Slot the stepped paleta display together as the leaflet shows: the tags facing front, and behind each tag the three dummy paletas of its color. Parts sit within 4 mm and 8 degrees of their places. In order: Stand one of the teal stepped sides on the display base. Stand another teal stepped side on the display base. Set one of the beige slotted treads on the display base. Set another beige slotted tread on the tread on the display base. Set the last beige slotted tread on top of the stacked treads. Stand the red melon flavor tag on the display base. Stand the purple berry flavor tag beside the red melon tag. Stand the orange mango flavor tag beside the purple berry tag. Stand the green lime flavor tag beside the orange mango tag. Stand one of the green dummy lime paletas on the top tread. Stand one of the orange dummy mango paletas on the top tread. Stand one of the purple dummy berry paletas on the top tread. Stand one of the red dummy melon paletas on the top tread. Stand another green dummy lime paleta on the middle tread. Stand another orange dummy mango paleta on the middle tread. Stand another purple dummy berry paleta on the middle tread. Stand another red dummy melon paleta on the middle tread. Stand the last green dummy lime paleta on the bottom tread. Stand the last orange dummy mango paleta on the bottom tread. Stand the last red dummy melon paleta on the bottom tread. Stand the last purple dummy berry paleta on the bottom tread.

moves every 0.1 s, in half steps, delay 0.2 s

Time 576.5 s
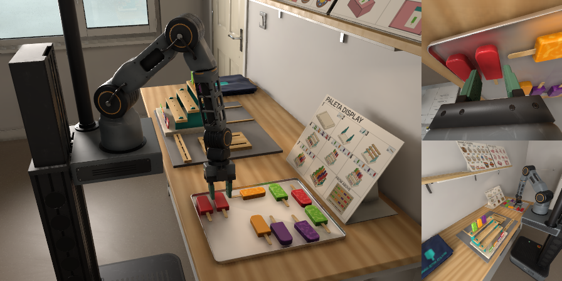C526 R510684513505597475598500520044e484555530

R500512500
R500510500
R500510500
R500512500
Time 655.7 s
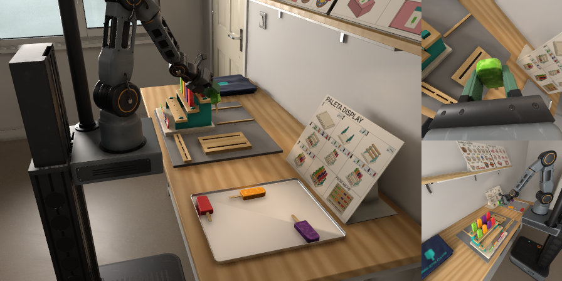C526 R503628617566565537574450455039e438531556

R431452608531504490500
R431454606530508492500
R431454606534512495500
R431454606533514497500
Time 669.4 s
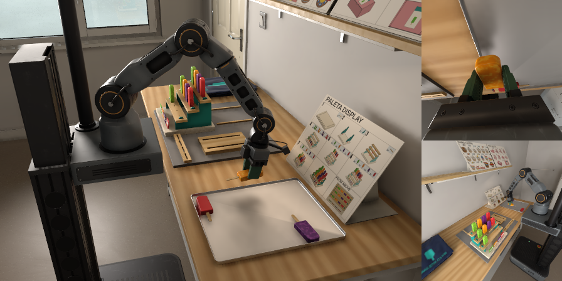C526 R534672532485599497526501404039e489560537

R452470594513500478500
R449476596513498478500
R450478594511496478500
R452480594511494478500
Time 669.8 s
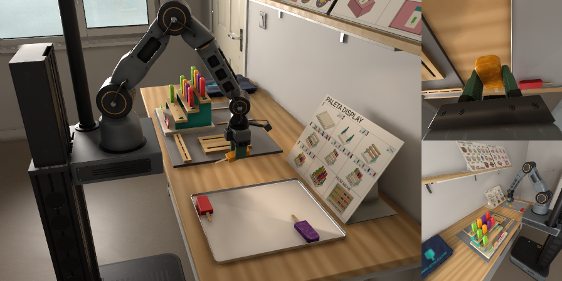C526 R524664552502600506527506404039e476546544

R452480594509490475500
R452480594507488475500
R450478594507488475500
R451478596505486475500
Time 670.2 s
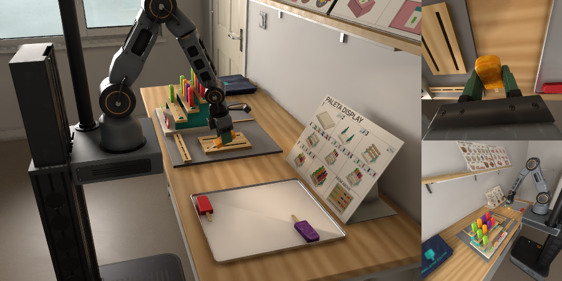C526 R513659573520597514534507406039e464539552

R451478596505484475500
R453476598505484475500
R453474598508484473500
R451476598508482473500
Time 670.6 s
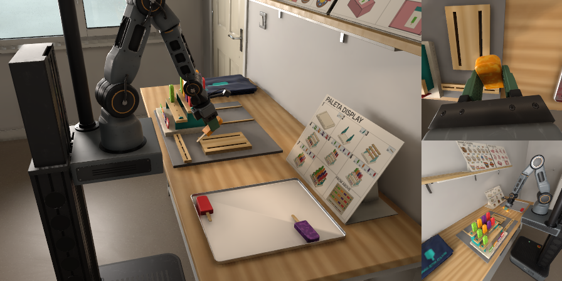C526 R502655593537591521544503410039e453535559

R451476600508482473500
R451476598508486473500
R451476598510488471500
R449476598510490471500
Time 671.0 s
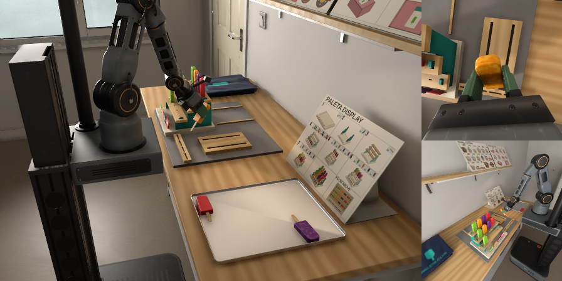C526 R491650615551580531555497416039e445535566

R449478598512492474500
R449478598512496474500
R449476596514500474500
R450476594514504474500
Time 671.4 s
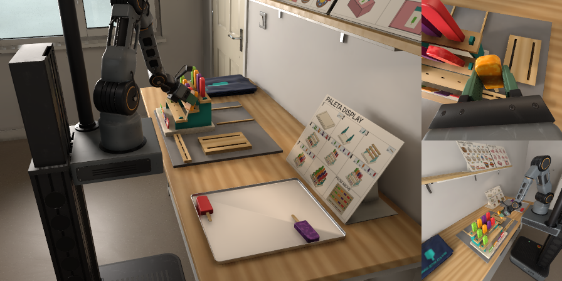C526 R480645636564565540559492419039e438537576

R450476594515508477500
R450478594517510479500
R452482594521514480500
R452486592520520482500
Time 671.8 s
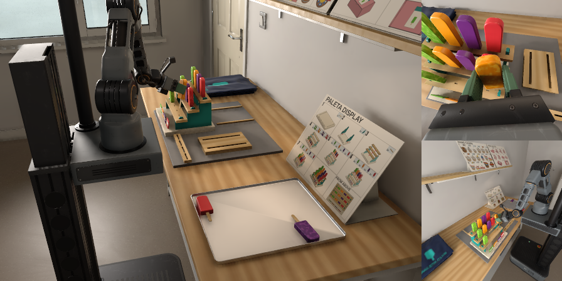C526 R468639657577548542553490416039e429544589

R457498587520522484500
R463510578519524488500
R477526563514522493500
R488540547509516496500
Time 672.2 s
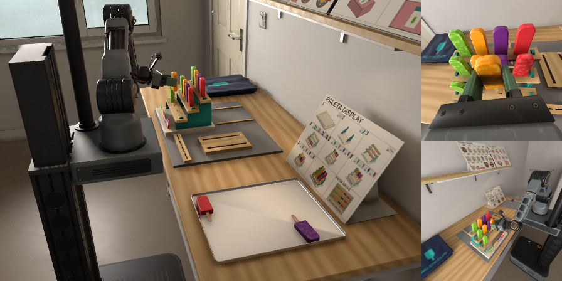C526 R458638677588531535538497407039e421557602

R500542529505510497500
R505536513
R505520503500502500500
R502506500
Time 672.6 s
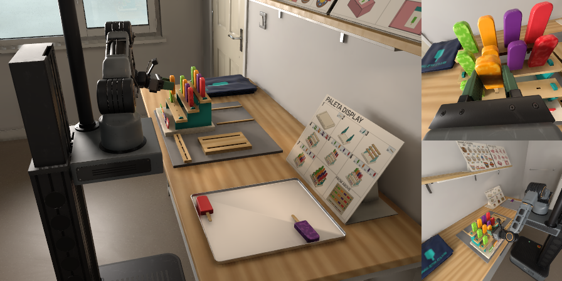C526 R456646686593527526526502404039e418573612

hold
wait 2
R500502498
R500506498
R500508498500498500500
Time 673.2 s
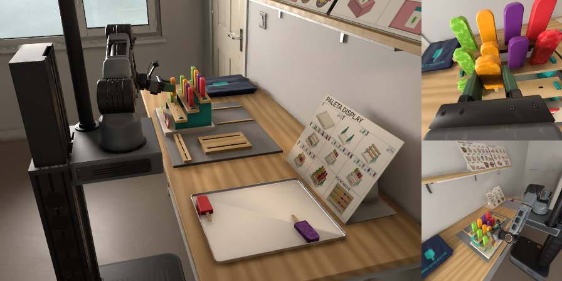C526 R457647686593527525526502403039e418575614

R500506498
R500504498
R500506500
R500506500
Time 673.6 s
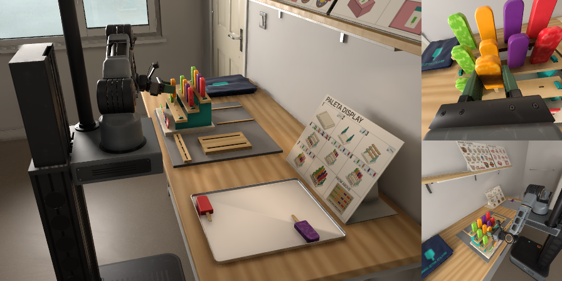C526 R457649686593527526527502404039e418576614

R500506500
R500508500
R500510500
R500510500
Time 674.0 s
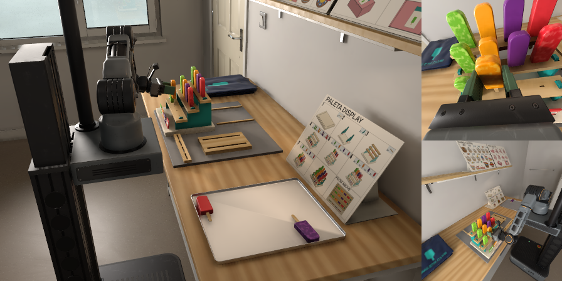C526 R457650686593527526527502404039e418577614

R498508500
hold
R500502498
hold
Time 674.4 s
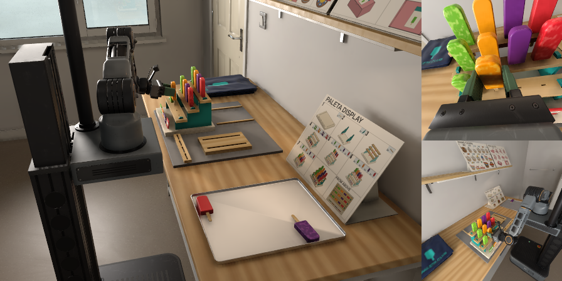C526 R457652686593526526527502404039e418579615

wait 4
R498498498
hold
hold
R498512500
R498524500
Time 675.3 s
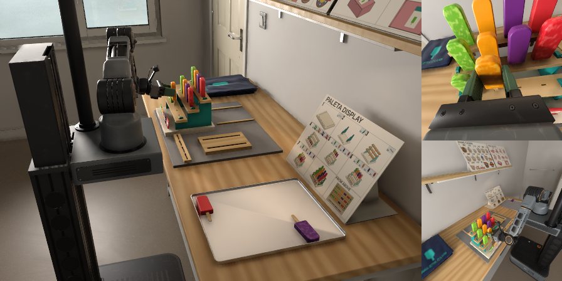C526 R457653686593526526527502404039e418578615

R498532500
R498530500
R498526498
R498518498500500500510
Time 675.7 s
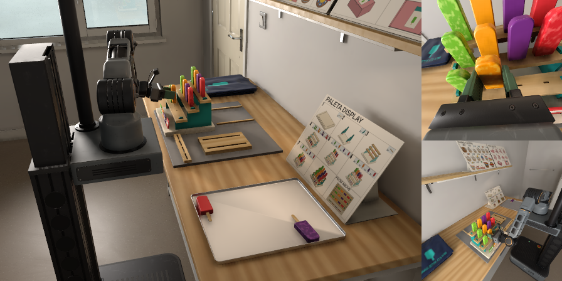C526 R457657686593526526527502404039e417582616

R498510500500500500509
hold
hold
hold
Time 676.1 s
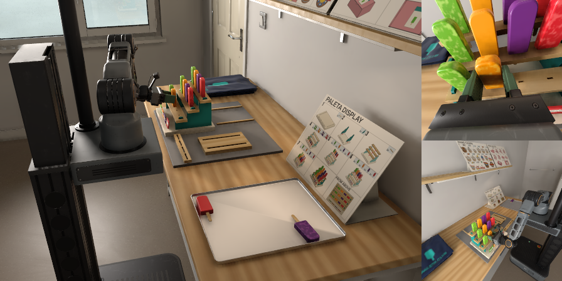C526 R457661686593526526527502404039e417585617

hold
hold
hold
R481494494
R464486488
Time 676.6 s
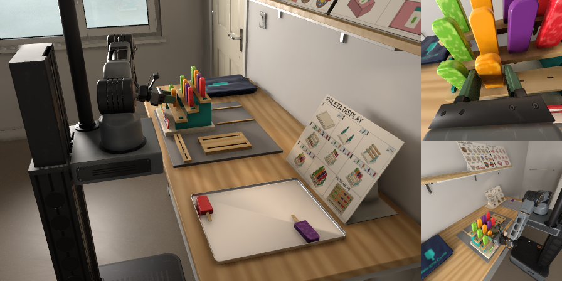C526 R456661686593526526527502404048e417585617

R465472491
R477460493
R487436495
R490412498
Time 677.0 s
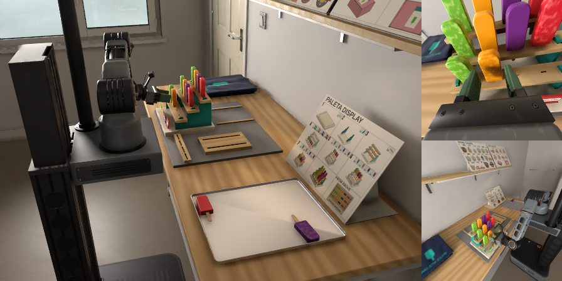C526 R450658684593526527527502404048e414582616

R490388498
R491374496502500502500
R500386490497498504500
R516406481491496502500
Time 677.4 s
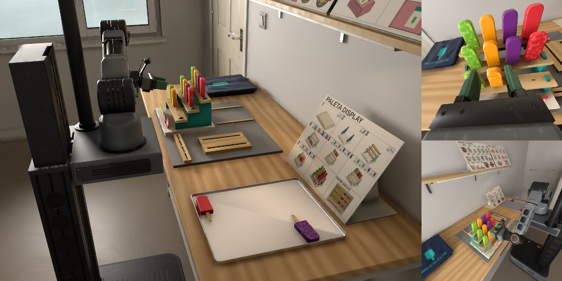C526 R448640683593526527527502404048e413569610

R535438470477494503500
R549464463462492504500
R563488452450488506500
R575506446442486506500
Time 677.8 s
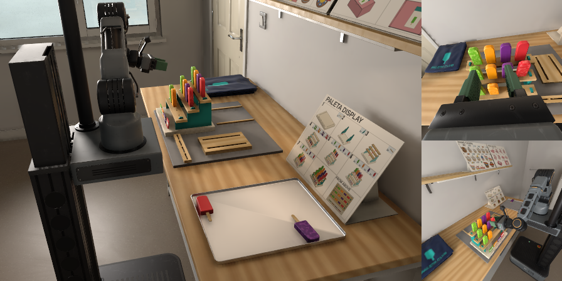C526 R451619679591531527531494405048e417553599

R577522444439484508500
R572530448443484509500
R558528459456488507500
R543522468466492507500
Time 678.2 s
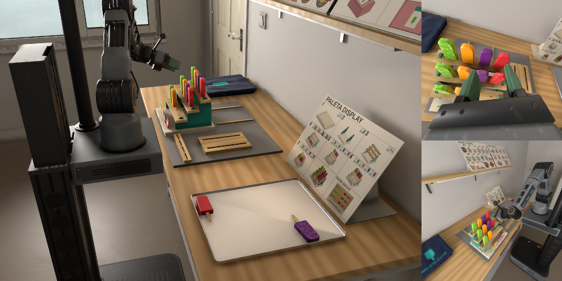C526 R467620668587545521541458419048e425546591

R534518474474494507500
R530518476478492506500
R538526467472488508500
R549534451461484512500
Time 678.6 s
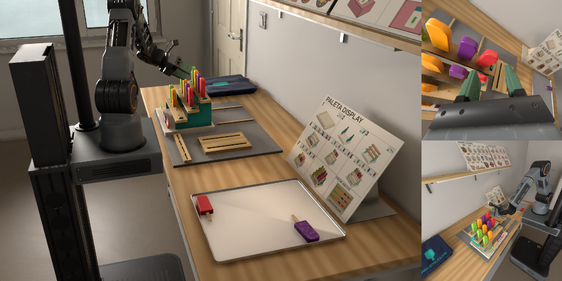C526 R477625660583554514550440437048e431544589

R560544429452478516500
R564552409444474523500
R559554392443470527500
R552556378444468531500
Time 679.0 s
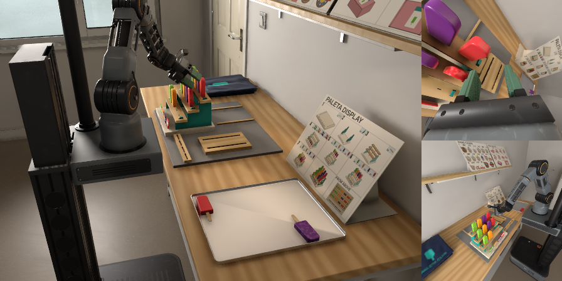C526 R488633650576564507562430463048e436543586

R539554369452468533500
R528552365458468534500
R518548363464472533500
R509546359468476534500
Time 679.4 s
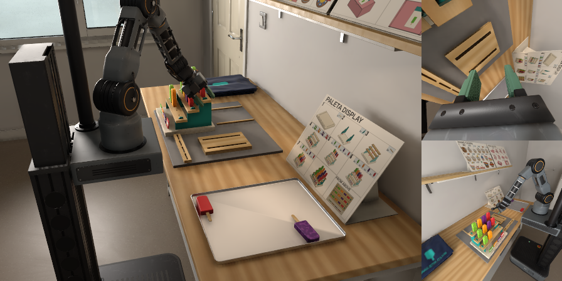C526 R500645623560579494580440508048e445540579

R503544360475482534500
R497542356481486535500
R490538361487492532500
R484538360493496531500
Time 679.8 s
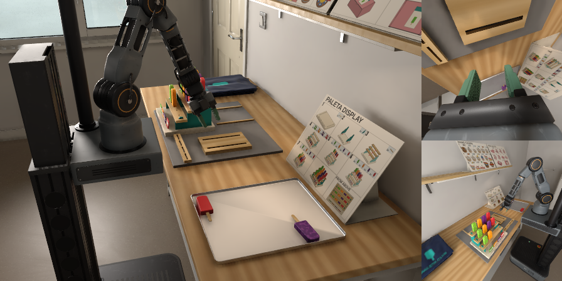C526 R502656592541590483587467536048e453539570

R484538360498502530500
R484538360501506527500
R484536360506510522500
R484536360511514517500
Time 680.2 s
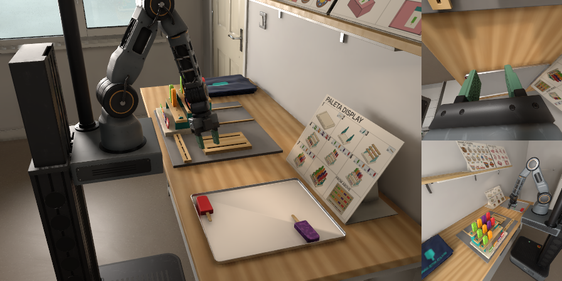C526 R500665561520596479591490540048e461539558

R488536363512516511500
R490536371511516506500
R492532390508512502500
R496530411506510499500
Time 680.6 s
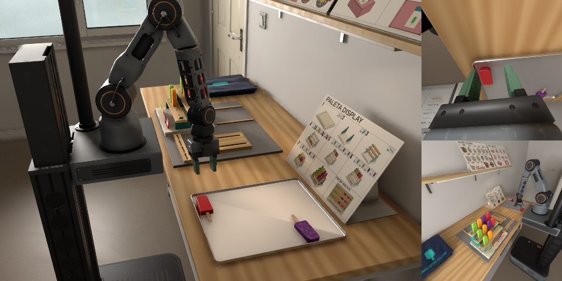C526 R497673530505599485595499531048e471543539

R500532443504506501500
R502530470504502503500
R502518488
hold
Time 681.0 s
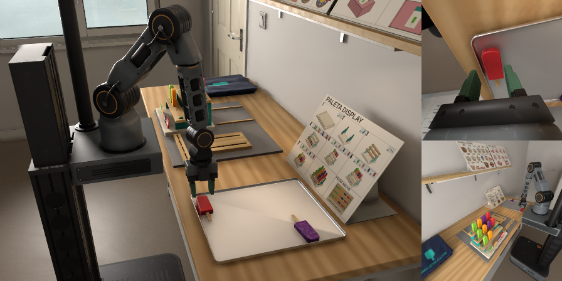C526 R495681511504600491597499524048e475549522

hold
hold
R502500500
hold
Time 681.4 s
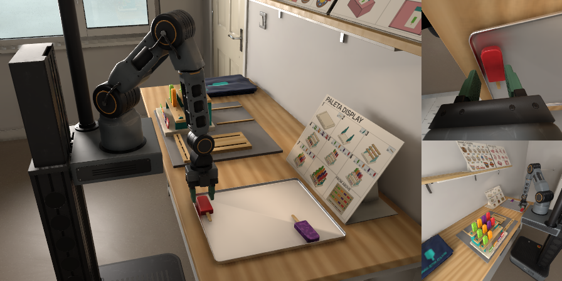C526 R495683509503600492597499524048e477551520

R502504500
R504510503
R505516503
R506518501500498500500
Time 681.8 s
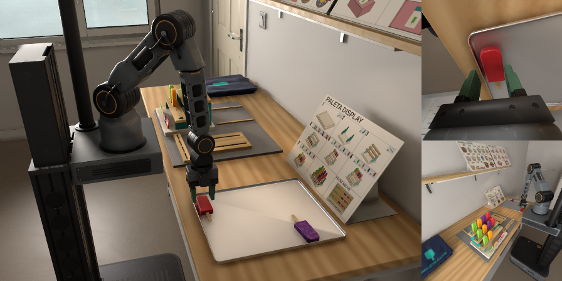C526 R496683509503600492597499524048e477552520

R502518500
R500514500
R502508500
R506504501498500500500
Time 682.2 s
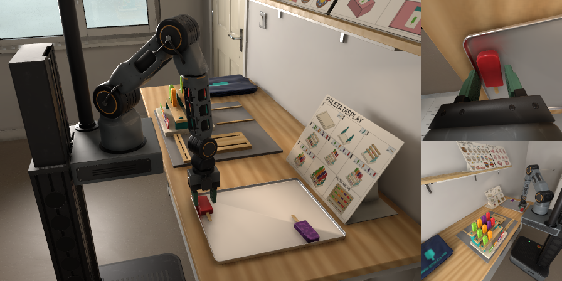C526 R496687510502600492597500525048e480555520

R510502502
R509500504
R511500504
R512500502
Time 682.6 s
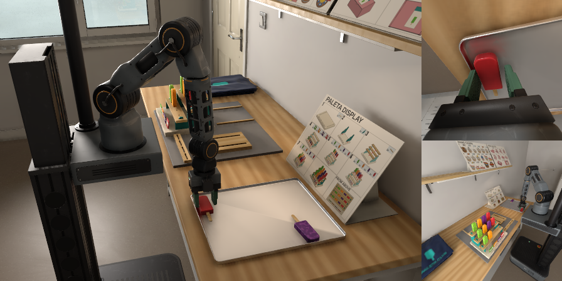C526 R498688510503600491597500525048e482556520

R508500502
hold
hold
hold
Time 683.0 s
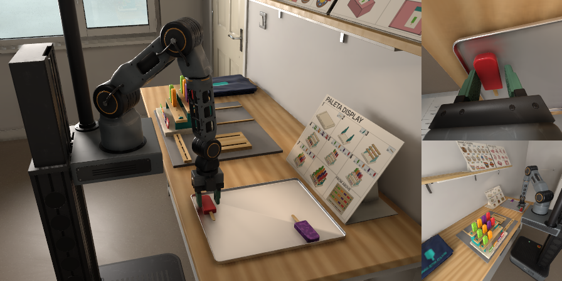C526 R500688511503600491597500525048e482556521

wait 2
R500504498
R500508498
R500510500
R500508500
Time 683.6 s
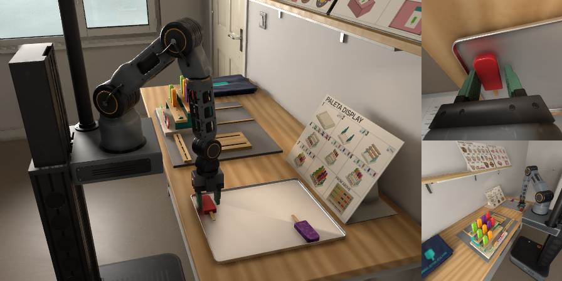C526 R500689510503600491597500525048e482557521

R500506500
hold
hold
R500500500
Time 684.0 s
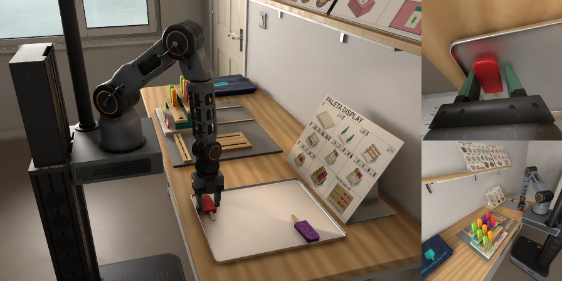C526 R500691510502600491597500525048e484558520

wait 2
R500500500500500500460
R500500500500500500460
R500500500500500500460
hold
